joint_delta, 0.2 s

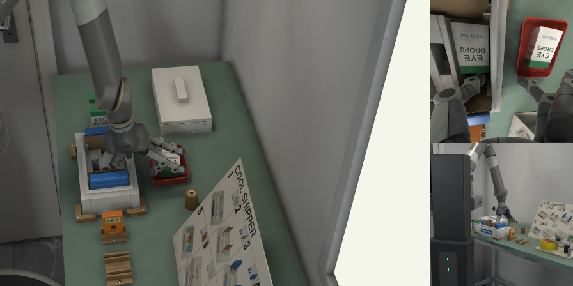R joints 5 42 -22 133 93 15 -89, 428 -182 58, 13 -8 -99, 85 -51 16, 68, tips 0 -47 176, 30 125 157, 0 45 178, -30 119 162. Torso joints 873. Base. Camera -331 -1225 1394, 51 51 -69, 74 -67 4

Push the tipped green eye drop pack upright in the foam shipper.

R497506497499521505479499t500501500i500499500m500500500r500506494 B500500500
